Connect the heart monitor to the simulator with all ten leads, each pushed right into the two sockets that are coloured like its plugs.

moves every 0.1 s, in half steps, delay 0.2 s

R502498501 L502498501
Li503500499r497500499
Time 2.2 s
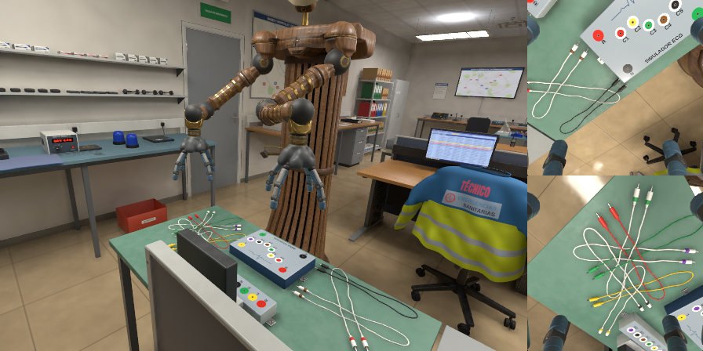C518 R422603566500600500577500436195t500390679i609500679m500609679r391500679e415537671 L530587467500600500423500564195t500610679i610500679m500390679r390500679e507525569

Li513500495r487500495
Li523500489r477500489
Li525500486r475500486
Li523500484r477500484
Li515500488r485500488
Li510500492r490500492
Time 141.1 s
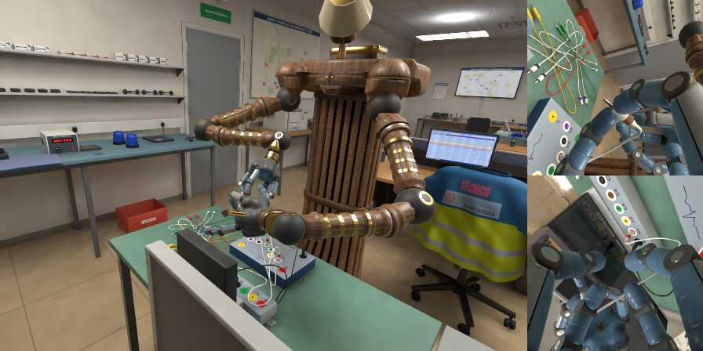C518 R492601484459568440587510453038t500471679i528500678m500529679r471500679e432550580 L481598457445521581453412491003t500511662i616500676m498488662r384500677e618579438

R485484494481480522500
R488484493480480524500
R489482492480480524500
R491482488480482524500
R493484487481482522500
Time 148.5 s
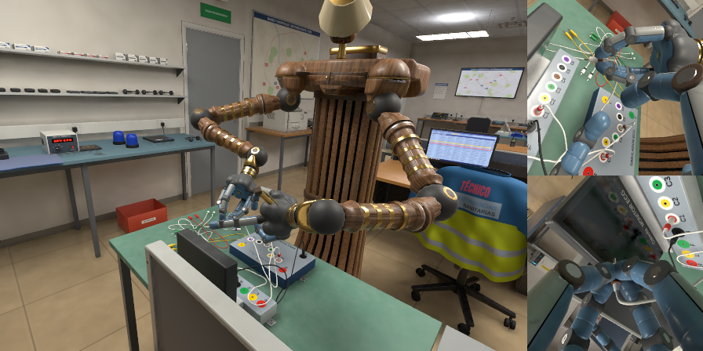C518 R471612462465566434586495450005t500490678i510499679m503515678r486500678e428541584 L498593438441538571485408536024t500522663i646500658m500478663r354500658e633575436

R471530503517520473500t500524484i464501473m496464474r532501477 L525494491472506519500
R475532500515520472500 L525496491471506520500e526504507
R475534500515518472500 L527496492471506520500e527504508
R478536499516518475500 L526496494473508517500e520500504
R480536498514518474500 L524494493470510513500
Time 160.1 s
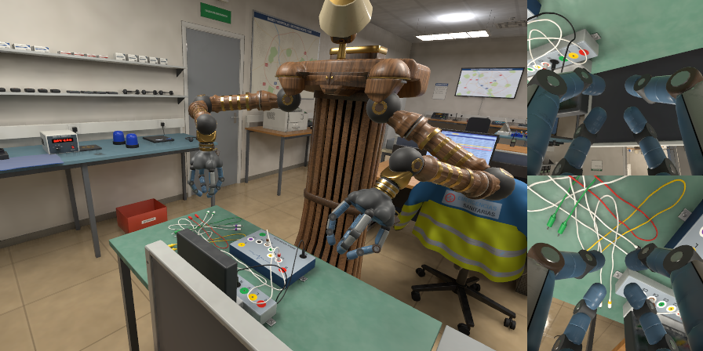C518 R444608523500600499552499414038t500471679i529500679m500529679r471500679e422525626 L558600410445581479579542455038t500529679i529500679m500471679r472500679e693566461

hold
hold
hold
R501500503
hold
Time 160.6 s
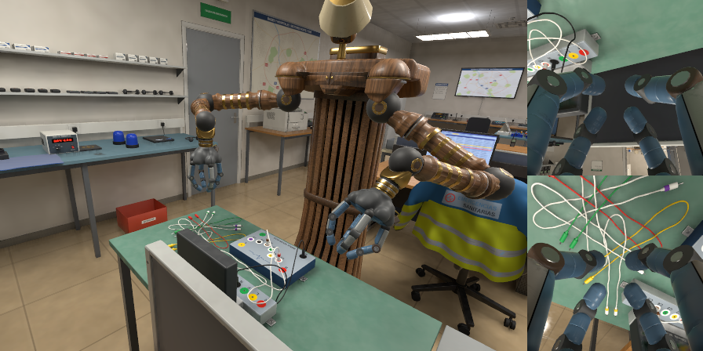C518 R442607530500600500552500414038t500471679i529500679m500528679r471500679e423523632 L558601410445581479579542455038t500529679i529500679m500471679r472500679e693566461

hold
R500498504
hold
R501500503
hold
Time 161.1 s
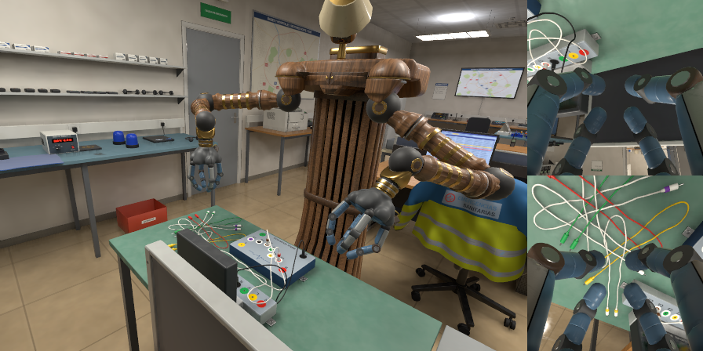C518 R442607530500600500552500414038t500471679i529500679m500528679r471500679e423523632 L558601410445581479579542455038t500529679i529500679m500471679r472500679e693566461

hold
Rt500498501i503500501m500502501r497500502
Rt500482505i520500507m500519505r474500507
Rt500456507i562500506m500547507r430500504
Rt500436503i600500486m500566502r405500489
Rt500441496i596500472m500564495r412500475
Rt500461493m500542493r450500479
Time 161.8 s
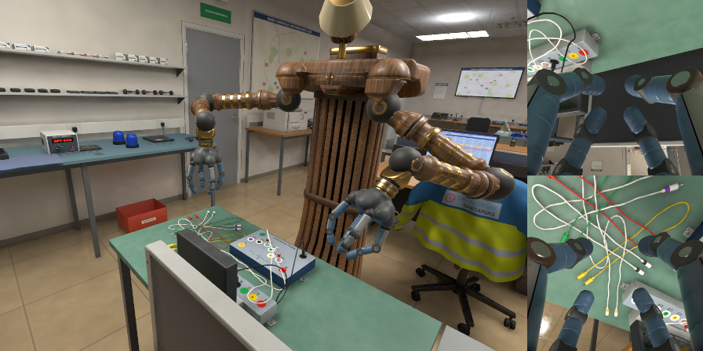C518 R442607530500600500552500414118t500430687i582500687m500568686r413500686e423524632 L558601410445581479579542455038t500529679i529500679m500471679r472500679e693566461

Rt500481494
Ri509500493r487500490
hold
hold
hold
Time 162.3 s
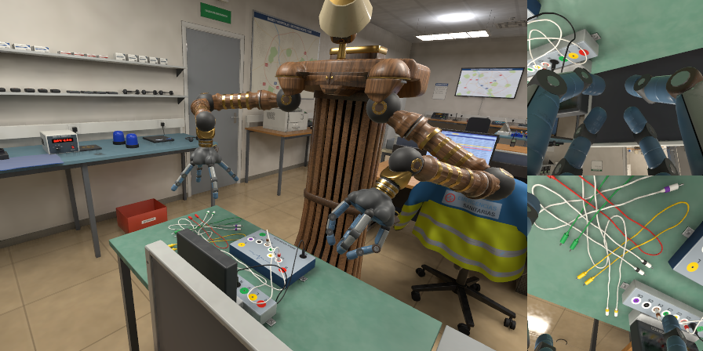C518 R442607530500600500552500414195t500390679i646500658m500609679r357500660e423524632 L558601410445581479579542455038t500529679i529500679m500471679r472500679e693566461

R497494510500508500500t500508500m500496500 L479502530500504500500
R492492519500518500500t500513500m500491499 L456506556500508500500e474510481
R489498524500522500500t500512500m500489500 L442506573500510500500e463514476
R488506526500522500500t500509499m500490499 L437506578500510500500e458518473
R487512527500522500500t500506500m500489500 L436508579500512500500
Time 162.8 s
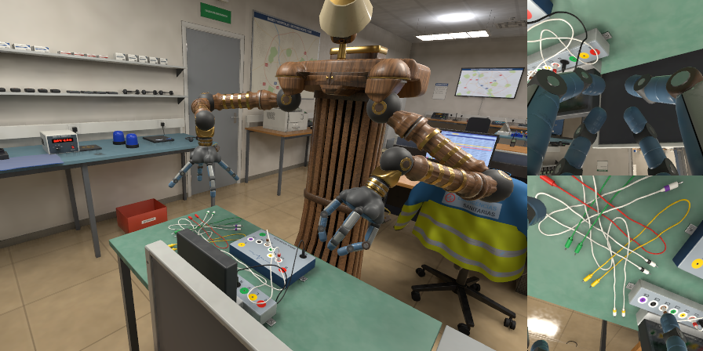C518 R441606533500600500542500409179t500402679i646500658m500601679r354500658e424523636 L550602420444581482577542451038t500529679i529500679m500471679r472500679e688568458

R487516527500524500500t500505500m500489500 L436508579500512500500
R489518528500524500500t500505500m500489500 L438508580500512500500
R489520528500524500500t500506500m500489500 L438508580499512502500
R488520526500524500500t500507500m500489500 L438508580499510502500
R488520526500524500500t500508500m500488500e507508520 L437508578500510500500
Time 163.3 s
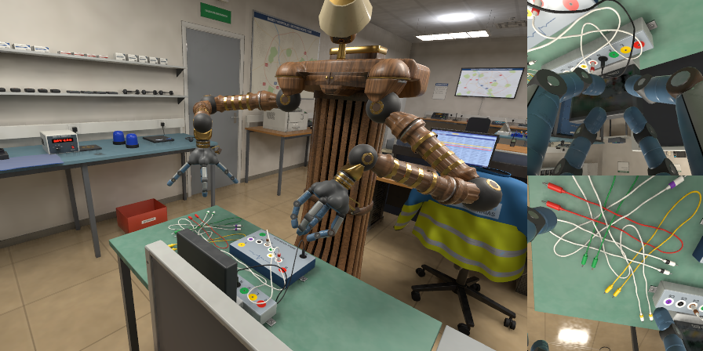C518 R437611540500600500521500402154t500411679i646500658m500585679r354500658e427527643 L533604441442581487571542443038t500529679i529500679m500471679r472500679e674575451

R488520526500522500500t500508500m500488500e508510518 L437508578500512500500
R488520526500522500500t500508500m500488500e510516519 L438508580500512500500
R491520525500522500500t500508500m500488500e510518519 L439508579500512500500
R491520525499522502500t500508500m500488500e510516519 L439508579502512501500
R489518524499522502500t500508500m500488500 L439508579502510501500
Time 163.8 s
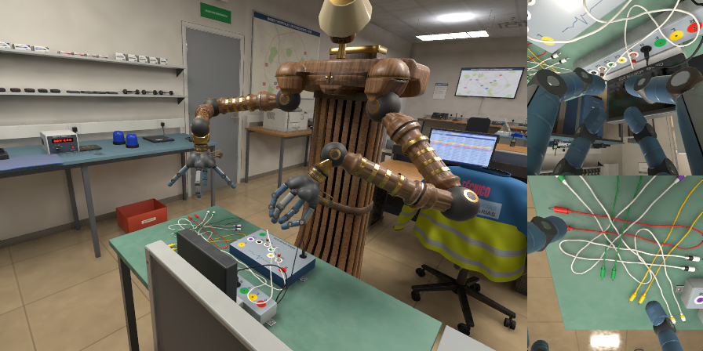C518 R434617547501600500499500400125t500423679i646500658m500567679r354500658e429531650 L515607463442581493565541436038t500529679i529500679m500471679r472500679e653581445

R490516522500522500500t500509500m500488500 L439508579499510502500
R490518522500522500500t500512500m500488500 L437508578499512502500
R492520523500522500500t500512500m500487498 L438510576500512500500
R492518523500522500500t500512500m500487493 L439508579499512502500
R490516522502520501500t500512500m500488489 L439508579499510502500
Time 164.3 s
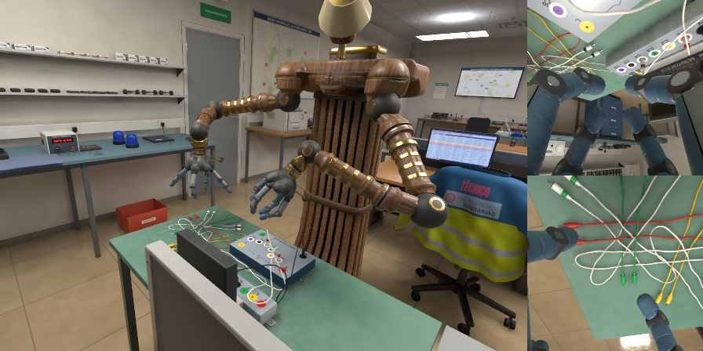C518 R430623553500600500477500403092t500438679i646500658m500550679r354500658e433536656 L497610484442581500558541430038t500529679i529500679m500471679r472500679e628586444

R491516520502520501500t500512500m500489487 L440508577501510503500
R493516521500520500500t500512495m500489490 L440512577501512503500
R494516519499520502500t500512490m500489494 L441518575501512503500
R491516520499520502500t500511488m500489498 L441526571499510502500
R493516521500520500500t500512488m500494499e509508512 L446534562499510502500
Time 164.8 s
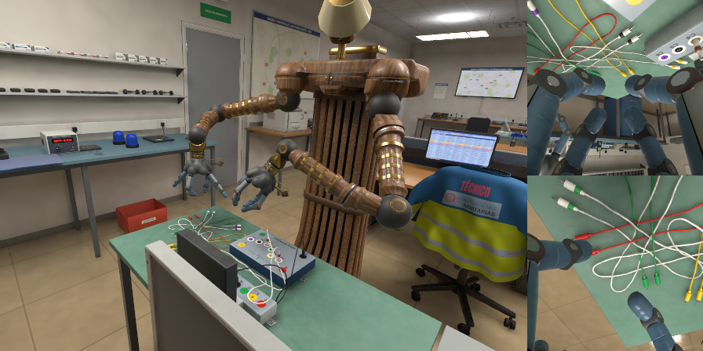C518 R427628559500600500459500409054t500457674i646500658m500531664r354500658e436540661 L480614506442581506550541424038t500529679i529500679m500471679r472500679e604590448

R494516519500518500500t500511493m500495500 L454534550502510501500
R492514519500518500500t500508496m500496499 L475522525
R492514519500518500500t500505499m500496500 L494506506
R495514518501518503500t500504500
R495514518501518503500t500504500m500499500
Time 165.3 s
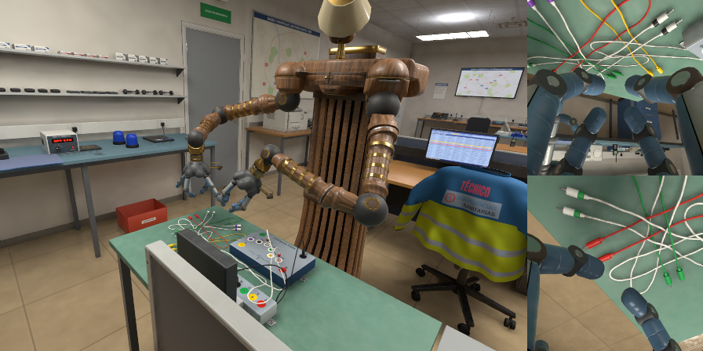C518 R424633564501600500443500418031t500472663i646500658m500523663r354500658e440543666 L470621517443581510545541421038t500529679i529500679m500471679r472500679e593591453

R495514518500518500500t500505500
R493516517500516500500t500502499m500497498r501500501
R494516515500516500500t500502500m500501500r500500499
R494516515500516500500t500501500m500501500
R495514513500516500500m500501501r499500499
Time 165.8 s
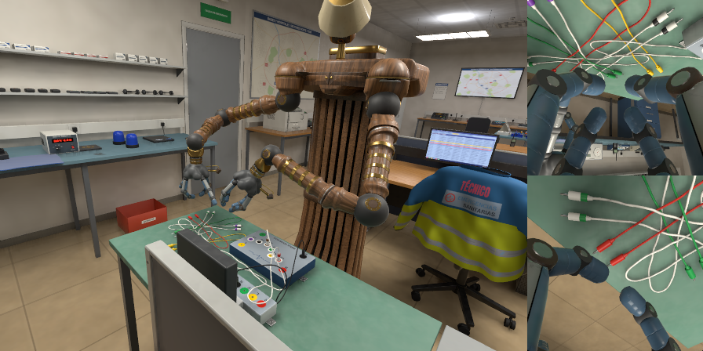C518 R422637569500600500430500429023t500477662i646500658m500520662r355500658e443547669 L470620517442581510545542421038t500529679i529500679m500471679r472500679e593591453

R496514512500516500500
R496516512499516502500
R496516512499516502500
R498516512500514500500
R499516511500514500500e503508499
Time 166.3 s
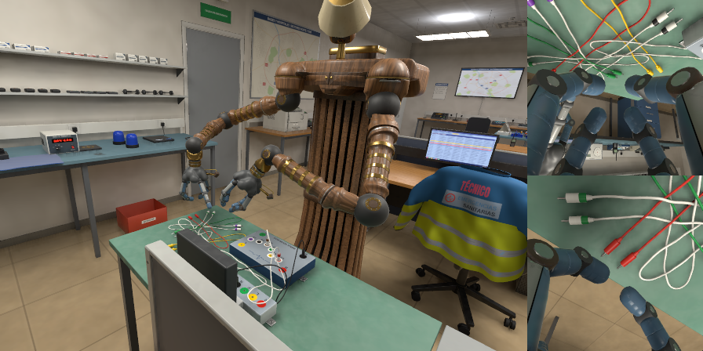C518 R420642572500600500420500440024t500478663i646500658m500521663r354500657e446551671 L470620516442581510545542421038t500529679i529500679m500471679r472500679e593591453

R498516508502514501500e503508499
R499514506502512501500e504512497
R500514504500512500500
R500514504499512502500
R502514505499512502500
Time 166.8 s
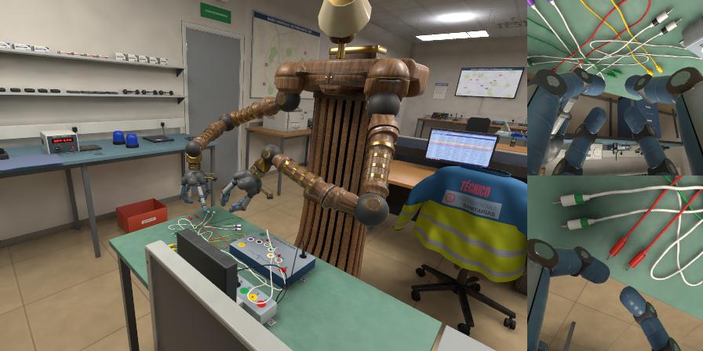C518 R419647574500600500413500451024t500478663i646500658m500521663r354500657e448554672 L470620516442581510545542421038t500529679i529500679m500471679r472500679e593591453

R502514505500510500500
R500512504500506500500
R501512503500504500500
R502512501
R502510501500502500500
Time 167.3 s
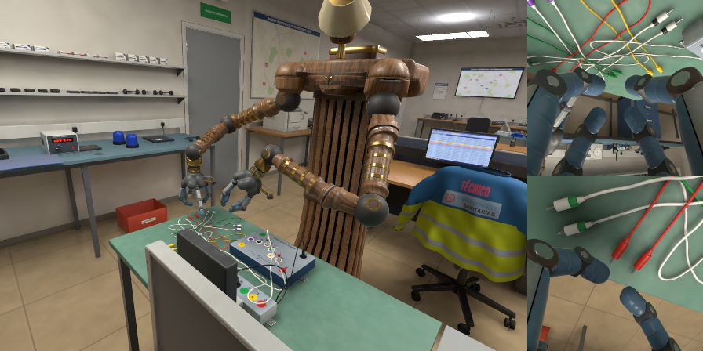C518 R419651576500600500409500458024t500478663i646500658m500521663r354500657e450557672 L470620516442581510545542421038t500529679i529500679m500471679r472500679e593591453

R502508501500502500500
R503508499499504502500
R503508499
R502506501
R502504501
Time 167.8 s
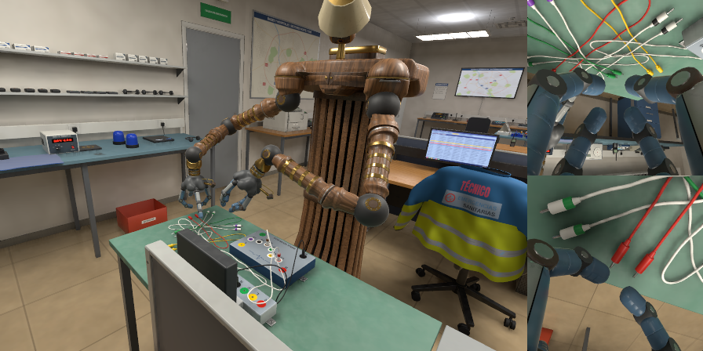C518 R418654576500600500408500460024t500478663i646500658m500521663r354500657e451560672 L470620516442581510545542421038t500529679i529500679m500471679r472500679e593591453

R502502501502502501500
hold
R503498499500500500500
hold
hold
hold
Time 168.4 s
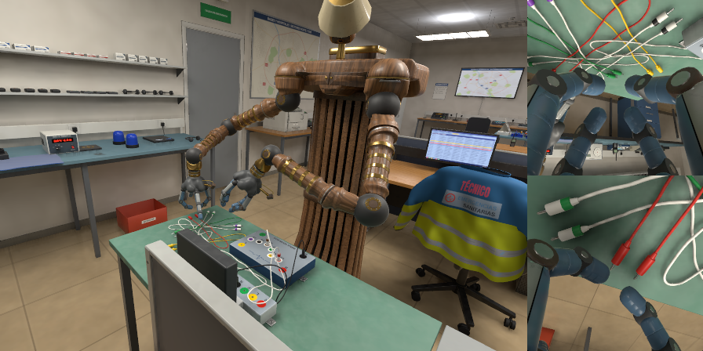C518 R418655576500600500408500461024t500478663i646500658m500521663r354500657e451560672 L470620516442581510545542421038t500529679i529500679m500471679r472500679e593591453

hold
R503498499
R504496497 L504498497
R504496497
hold
R503498499
hold
R503504499
R505518498
R508532498500502500500e501514489
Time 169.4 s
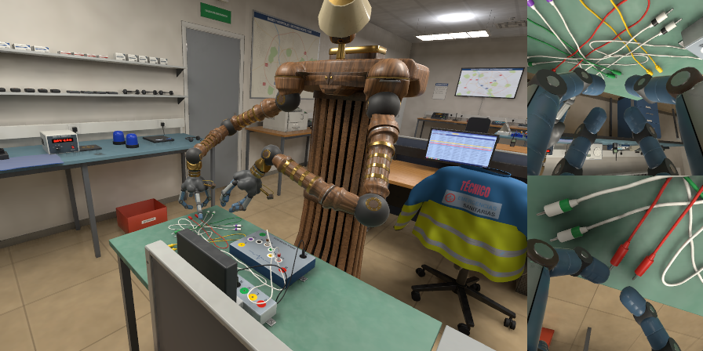C518 R419655575500600500408500461024t500478663i646500658m500521663r354500657e451560671 L470620516442581510545542421038t500529679i529500679m500471679r472500679e593591452

R507538499e502516488
R504536500e504518488
R503530499e503516490
R503518499
hold
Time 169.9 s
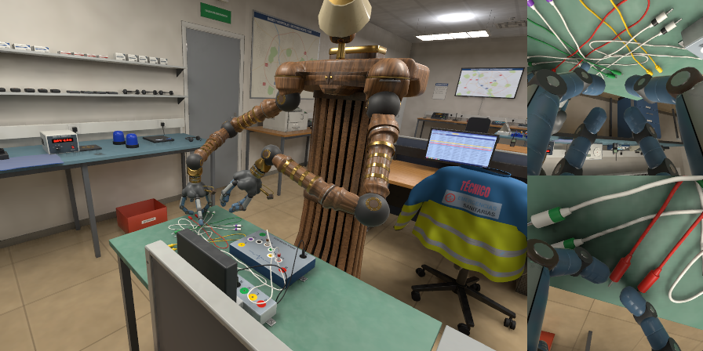C518 R419665575500600500408500461024t500478663i646500658m500521663r354500657e452564669 L470620516442581510545542421038t500529679i529500679m500471679r472500679e593591452

hold
R503500499
Rt500504500m500496500
Rt500505500m500495500
hold
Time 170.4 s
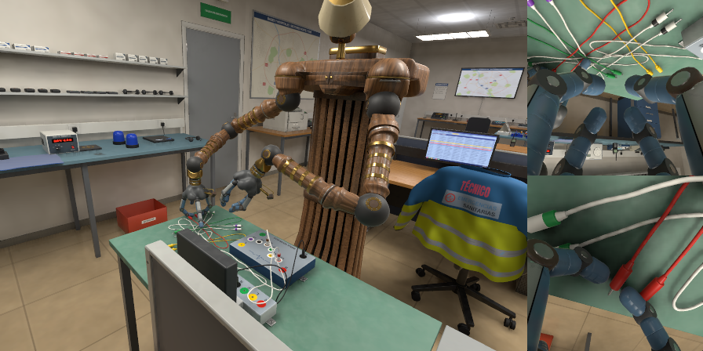C518 R419666575500600499408500461023t500478663i646500657m500521663r354500657e453565669 L470620516442581510545542421038t500529679i529500679m500471679r472500679e593591452

Rt500505500m500495500
Rt500505500m500495500
Rt500505500m500495500
Rt500501500m500498499
Rt500507495i496500503m500488492r504500504
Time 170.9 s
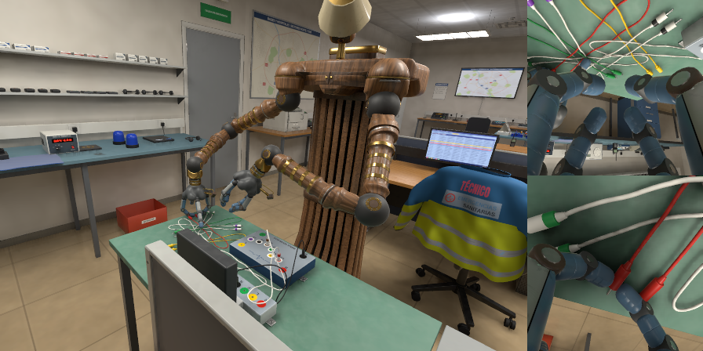C518 R419666575500600499408500461009t500486663i646500657m500515663r354500657e453565669 L470620516442581510545542421038t500529679i529500679m500471679r472500679e593591452

R502500501t500513490i493500506m500480484r507500506
Rt500515488i493500506m501477481r507500506
Rt500513490i492500506m501481484r508500506
Ri492500506m501480483r508500506
Rt500513489m501479483r508500506
